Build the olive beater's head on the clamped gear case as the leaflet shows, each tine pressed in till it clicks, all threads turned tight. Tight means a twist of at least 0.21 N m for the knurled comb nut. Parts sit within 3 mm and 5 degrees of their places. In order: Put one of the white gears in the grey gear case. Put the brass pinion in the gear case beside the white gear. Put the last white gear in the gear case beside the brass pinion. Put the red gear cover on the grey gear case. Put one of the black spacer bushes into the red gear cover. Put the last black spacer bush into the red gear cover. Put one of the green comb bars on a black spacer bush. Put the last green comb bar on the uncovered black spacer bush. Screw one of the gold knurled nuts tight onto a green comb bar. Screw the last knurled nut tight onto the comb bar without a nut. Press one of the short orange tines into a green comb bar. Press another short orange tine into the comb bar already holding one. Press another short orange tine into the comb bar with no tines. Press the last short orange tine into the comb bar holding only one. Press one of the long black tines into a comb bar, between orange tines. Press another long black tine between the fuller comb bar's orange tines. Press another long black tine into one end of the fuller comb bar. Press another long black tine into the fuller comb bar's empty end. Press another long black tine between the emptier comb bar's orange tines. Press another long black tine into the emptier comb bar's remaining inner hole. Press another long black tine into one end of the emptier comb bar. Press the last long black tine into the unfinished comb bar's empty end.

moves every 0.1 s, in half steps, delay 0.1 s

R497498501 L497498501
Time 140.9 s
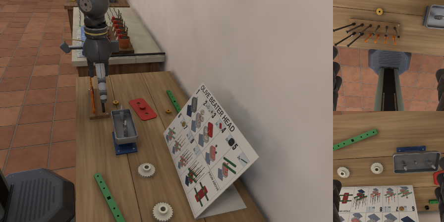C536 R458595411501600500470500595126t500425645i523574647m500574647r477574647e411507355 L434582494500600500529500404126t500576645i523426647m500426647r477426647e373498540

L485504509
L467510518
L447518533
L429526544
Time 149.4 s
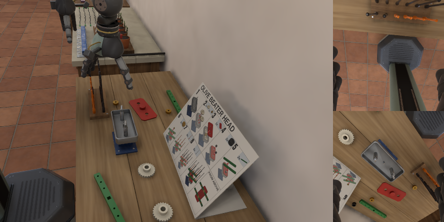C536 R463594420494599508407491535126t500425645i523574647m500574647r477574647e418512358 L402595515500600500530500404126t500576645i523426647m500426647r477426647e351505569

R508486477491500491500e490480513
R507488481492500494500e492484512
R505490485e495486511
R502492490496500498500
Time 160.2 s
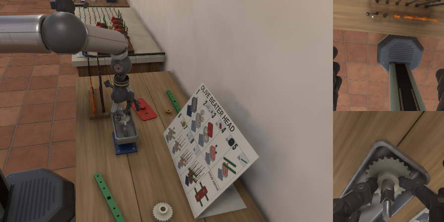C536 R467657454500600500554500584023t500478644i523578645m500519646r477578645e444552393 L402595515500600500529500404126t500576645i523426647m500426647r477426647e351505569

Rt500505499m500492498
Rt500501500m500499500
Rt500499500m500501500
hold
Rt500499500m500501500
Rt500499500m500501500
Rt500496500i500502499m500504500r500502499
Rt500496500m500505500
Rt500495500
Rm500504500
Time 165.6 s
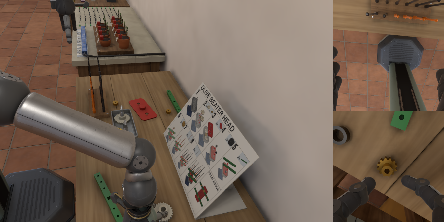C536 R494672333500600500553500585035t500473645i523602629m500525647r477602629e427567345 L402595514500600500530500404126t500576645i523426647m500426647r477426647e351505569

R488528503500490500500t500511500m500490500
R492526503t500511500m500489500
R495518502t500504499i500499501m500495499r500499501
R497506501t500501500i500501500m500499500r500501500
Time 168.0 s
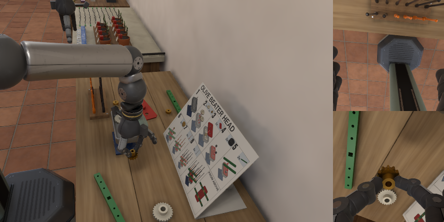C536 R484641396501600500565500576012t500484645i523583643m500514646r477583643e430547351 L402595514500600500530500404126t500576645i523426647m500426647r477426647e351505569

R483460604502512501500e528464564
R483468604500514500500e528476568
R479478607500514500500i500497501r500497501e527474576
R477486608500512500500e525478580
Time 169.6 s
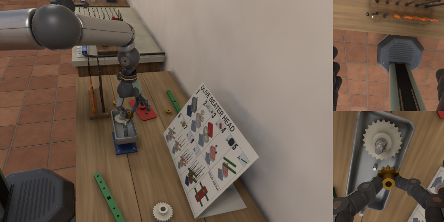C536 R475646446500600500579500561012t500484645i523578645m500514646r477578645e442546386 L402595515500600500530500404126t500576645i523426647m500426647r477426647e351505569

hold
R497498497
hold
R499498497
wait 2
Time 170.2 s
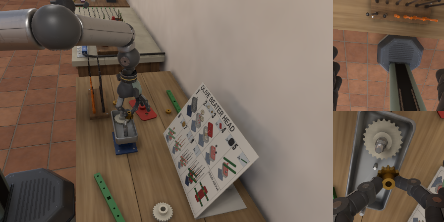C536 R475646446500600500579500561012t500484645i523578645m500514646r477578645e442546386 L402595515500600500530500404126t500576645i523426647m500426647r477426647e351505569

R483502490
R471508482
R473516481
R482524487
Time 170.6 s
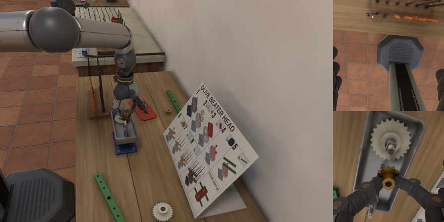C536 R471648444500600500579500561012t500484645i523578645m500514646r477578645e442547383 L402595515500600500530500404126t500576645i523426647m500426647r477426647e351505569

R490522493
R496514498e501504503
R497512501e501500507
R497512501
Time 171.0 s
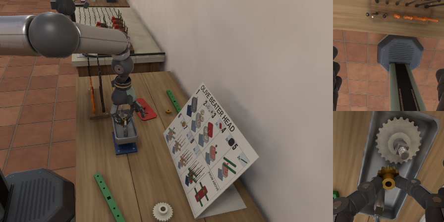C536 R470652442500600500579500561012t500484645i523578645m500514646r477578645e442549382 L402595515500600500530500404126t500576645i523426647m500426647r477426647e351505569

R498516499
R498520499
R498516499
R498510499
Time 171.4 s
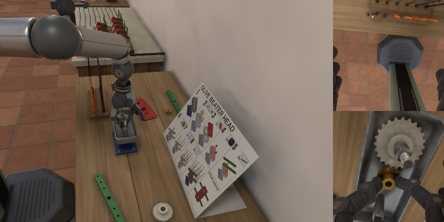C536 R470656443500600500579500561012t500484645i523578645m500514646r477578645e442551383 L402595515500600500529500404126t500576645i523426647m500426647r477426647e351505569

R498504499
hold
hold
hold
Rt500505499m500493498 L501492518
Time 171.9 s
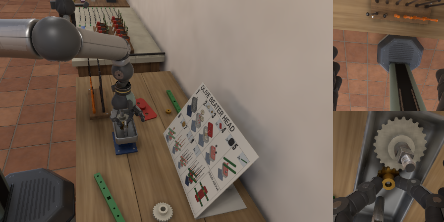C536 R470657443500600500579500561012t500484645i523578645m500514646r477578645e443551383 L402595515500600500529500404126t500576645i523426647m500426647r477426647e351505569

Rt500499500m500499500 L501484540
R498496499m500501500 L501478564
R498492499 L500476581
R496474498t500499500m500501500 L498482590e458512525
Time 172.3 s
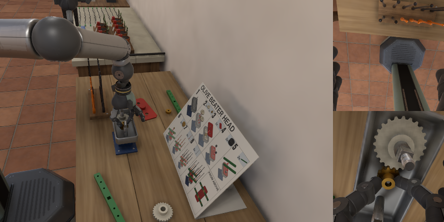C536 R470657442500600500579500561015t500483645i523578645m500515647r477578645e443551383 L402592525500600500530500404126t500576645i523426647m500426647r477426647e346506572

R494454495 L497492589e462514524
R484440482t500495500i500503499m500505500r500503499 L495504573e475518521
R470436464t500492500i500512494m500509500r500512494 L496514557
R456440447500490500500t500489500i500514492m500512500r500514492 L496522533
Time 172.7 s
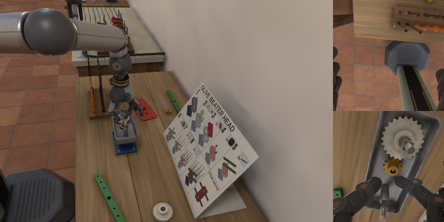C536 R468647440500600500579500561019t500481645i523579644m500518646r477579644e441547379 L402591543500600499530499404126t500576645i523426647m500426647r477426647e337510578

R446450431500478500500t500487500i500516490m500513500r500516490 L498524514
R441466422500460500500i500513491r500513491 L497516503
R441484418500444500500i500510493r500510493e461486423
R444506417499432502500i500507494r500507494 L499500497500500500500
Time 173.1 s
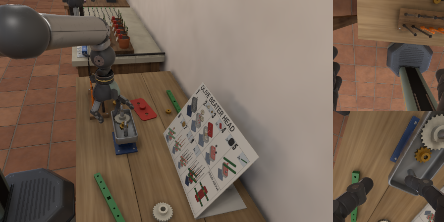C536 R456638425501600500563499577044t500469645i523597634m500531647r477597634e435541362 L402595547500600500530500404126t500576645i523426647m500426647r477426647e336514581

R450526417499426502500 L498498499
R458546419500424500500i500502498r500502498 L498498499
R465556422500426500500
R472564423500430500500e463532448
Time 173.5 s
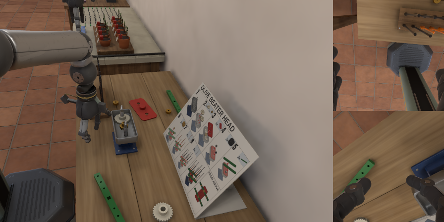C536 R446645408500600500513500599047t500467645i523602630m500532647r477602630e425544345 L402595547500600500529500404126t500576645i523426647m500426647r477426647e336514581

R478566428500438500500e462540449
R485562442500456500500e468552459
R489558453500472500500e473554468
R492546470
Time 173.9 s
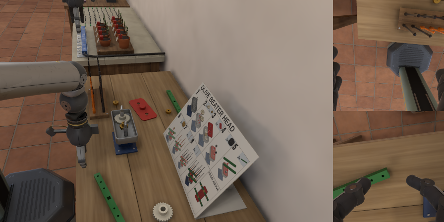C536 R442659394500600501474499597047t500467645i523602629m500532647r477602629e417554334 L402595546500600500530500404126t500576645i523426647m500426647r477426647e336514581

R496534485498496499500
R497516497
hold
hold
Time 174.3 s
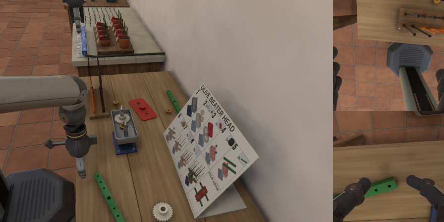C536 R441666390500600500470500595047t500467645i523602629m500532647r477602629e415559332 L402595546500600500530500404126t500576645i523426647m500426647r477426647e336514581

R498498499
hold
B505496500
B512489500
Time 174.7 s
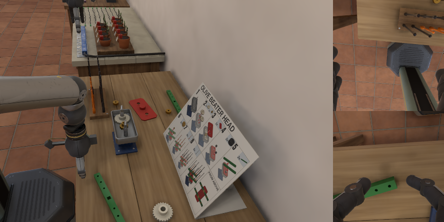C536 R441666390500600500470500595047t500467645i523602629m500532647r477602629e415559331 L402595546500600500529500404126t500576645i523426647m500426647r477426647e336514581

B521481500
B530474500
B537468500
B542464500
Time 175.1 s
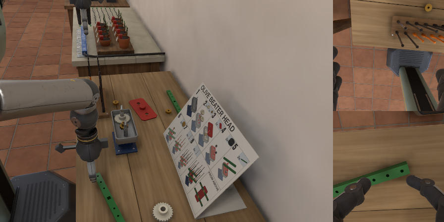C536 R454665385500600500470500595047t500467645i523602629m500532646r477602629e425559327 L414595541500600500530500404126t500576645i523426647m500426647r477426647e347514576

B545460499
B548458499
R498498499 B549457500
B548458500
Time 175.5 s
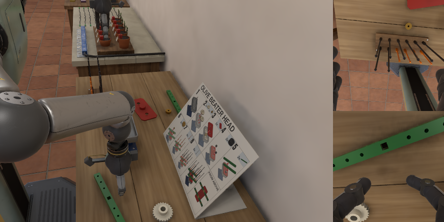C536 R478666374500600500470500596047t500467645i523602629m500532646r477602629e449559316 L440595530500600500529500404126t500576645i523426647m500426647r477426647e371514566

B546460500
B541464500
B537468500
B529474499
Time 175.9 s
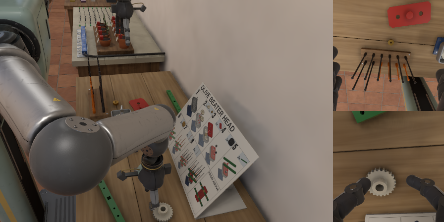C536 R505666362500600500470500596047t500467645i523602629m500532647r477602629e478559304 L466595518500600500529500404126t500576645i523426647m500426647r477426647e400514553

B522481499
B514488500
hold
hold
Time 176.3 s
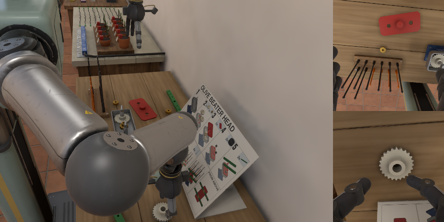C536 R513666358500600500471500596047t500467645i523602629m500532647r477602629e485559300 L474595514500600500529500404126t500576645i523426647m500426647r477426647e407514549

hold
hold
hold
hold
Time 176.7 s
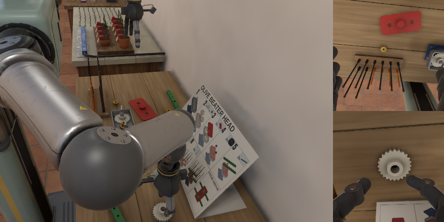C536 R512665359500600500470500596047t500467645i523602629m500532647r477602629e485559300 L473595515500600500529500404126t500576645i523426647m500426647r477426647e407514549

hold
hold
hold
hold
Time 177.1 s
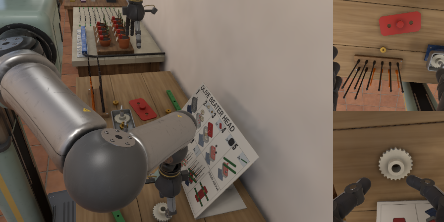C536 R512666359500600500470500596047t500467645i523602629m500532646r477602629e486559300 L473595515500600500529500404126t500576645i523426647m500426647r477426647e408514549

R499476497
R499456497
R502454505
R504466515
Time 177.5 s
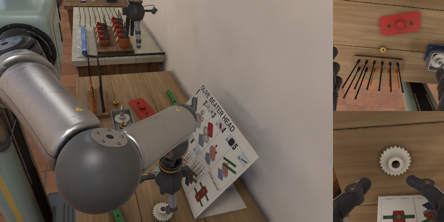C536 R512660359500600500470500596047t500467645i523602629m500532647r477602629e484558299 L473595515500600500529500404126t500576645i523426647m500426647r477426647e408514549

R506492525
R506516525
R499542511
R494556495
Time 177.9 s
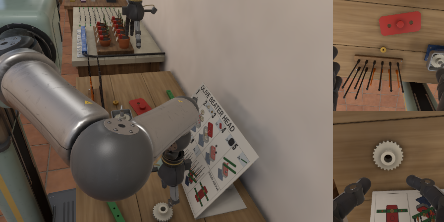C536 R514660363500600500470500596047t500467645i523602629m500532647r477602629e488556302 L473595515500600500529500404126t500576645i523426647m500426647r477426647e408514549

R492554490
R494540493501498498500
R496520498e500518500 Le502500501
hold
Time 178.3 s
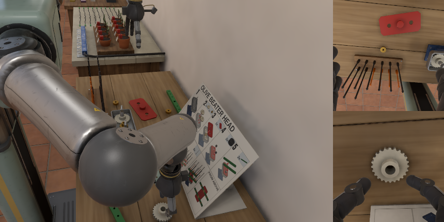C536 R513671362500600500470500595047t500467645i523602629m500532646r477602629e489561303 L473595515500600500529500404126t500576645i523426647m500426647r477426647e408514549

hold
R497498501
R497502501500502500500t500502500m500498500
R493516501500504500500t500506500m500495500
R490532502500506500500t500509500m500492500
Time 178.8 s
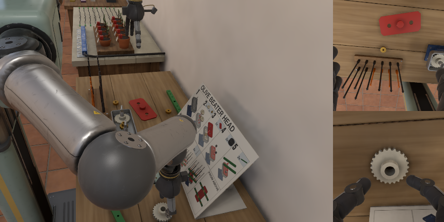C536 R513671362500600500470500595047t500467645i523602629m500532647r477602629e489562303 L473595515500600500529500404126t500576645i523426647m500426647r477426647e408514549

R492534503t500511500m500489500
R497526503t500502500m500498500
R498514499t500505498i500498502m500493498r500498502
R498504499t500502500i500501500m500499500r500501500
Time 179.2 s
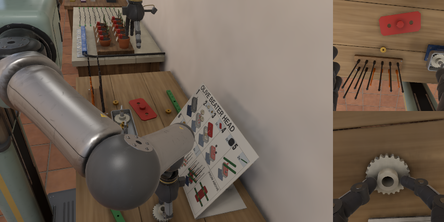C536 R512678363500600500473500596030t500475645i523602629m500523647r477602629e491565305 L473595515500600500529500404126t500576645i523426647m500426647r477426647e408514549

Rt500505500m500496500
Rt500499501m500502501
Rt500502499i500499501m500495499r500499501
R498496499t500506498i500497503m500490497r500497503
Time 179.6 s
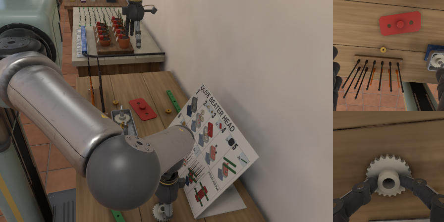C536 R512678362500600500473500596027t500477645i523602630m500522647r477602630e490565305 L473595515500600500529500404126t500576645i523426647m500426647r477426647e408514549

R497482501500498500500t500509497i500493505m500486495r500493505
R496464505500492500500i500492506r500492506
R489446524500480500500t500510497i500494505m500487496r500494505
R480434544500466500500i500493505r500493505e517472516 Le503500499
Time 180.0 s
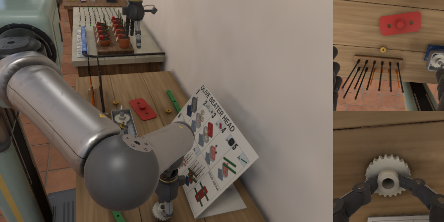C536 R511675363500600500470500595024t500478645i523596635m500519646r477596635e490564304 L473595515500600500529500404126t500576645i523426647m500426647r477426647e408514549

R472432562500452500500i500493504r500493504e530468531
R466438574500442500500i500494504r500494504e541470550
R464440583500434500500i500494504r500494504e549464562
R464440583500428500500i500493504r500493504
